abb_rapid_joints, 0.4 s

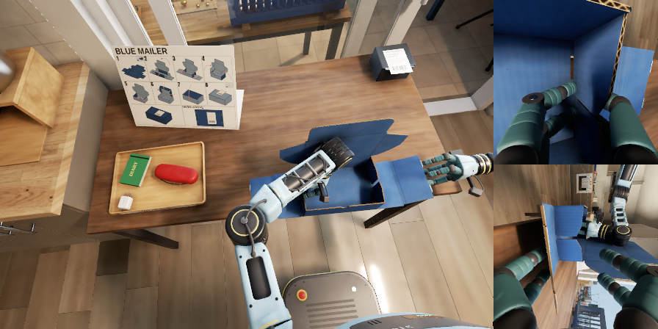R joints 19 50 -16 77 133 -88 -91, 465 -247 79, 3 99 -16, 1 16 99, 64, tips 19 -43 127, 19 36 120, -19 37 121, -19 -45 131. L joints 78 16 -88 77 76 -109 -29, 477 111 17, -13 36 -92, 2 93 36, 0, tips 19 9 130, 19 -5 129, -19 -3 127, -19 11 131. Torso joints 592. Base. Camera 228 236 859, 41 5 -91, -11 -99 -10
T_ROB_R: MoveAbsJ [19.1,50.4,-16.1,77.4,133.1,-88.0,-90.8], vmax, fine, tool0;
T_ROB_R: g_MoveTo 63.6;
T_ROB_R: Set_thumb [18.8,-43.5,127.5];
T_ROB_R: Set_index [18.6,36.4,119.8];
T_ROB_R: Set_middle [-18.6,37.2,120.8];
T_ROB_R: Set_ring [-18.6,-44.9,131.0];
T_ROB_L: MoveAbsJ [78.3,16.2,-88.0,77.5,75.7,-108.6,-28.7], vmax, fine, tool0;
T_ROB_L: g_MoveTo 0.0;
T_ROB_L: Set_thumb [19.1,9.0,130.0];
T_ROB_L: Set_index [18.6,-5.2,129.5];
T_ROB_L: Set_middle [-18.6,-2.9,126.8];
T_ROB_L: Set_ring [-18.6,10.9,131.4];
Set_torso [591.5];
Set_base [0.0,0.0,0.0];

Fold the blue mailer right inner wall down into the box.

T_ROB_R: MoveAbsJ [17.9,47.3,-13.9,84.0,142.6,-83.3,-86.7], vmax, fine, tool0;
T_ROB_R: g_MoveTo 16.7;
T_ROB_R: Set_thumb [18.8,-21.8,118.4];
T_ROB_R: Set_index [18.6,14.8,114.6];
T_ROB_R: Set_middle [-18.6,14.2,117.3];
T_ROB_R: Set_ring [-18.6,-12.1,125.3];
T_ROB_L: MoveAbsJ [77.9,15.4,-88.7,76.2,75.4,-108.5,-29.1], vmax, fine, tool0;
T_ROB_L: Set_thumb [19.1,-5.3,122.6];
T_ROB_L: Set_index [18.6,1.2,127.8];
T_ROB_L: Set_middle [-18.6,1.3,126.0];
T_ROB_L: Set_ring [-18.6,1.7,128.3];
